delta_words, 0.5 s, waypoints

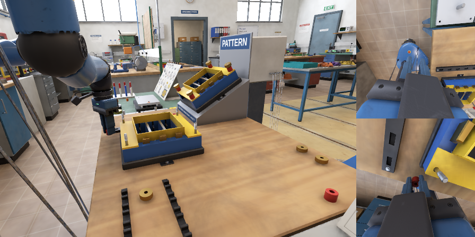R -269 271 658, 0 100 0, 75 0 -66, 20. L -466 139 855, 1 100 1, 100 -1 5, 22. Base. Camera 313, -1 34 94, 100 4 0

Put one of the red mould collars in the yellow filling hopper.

R right 32 up 92 tipaway 0 close 20 L right 0 B500500500
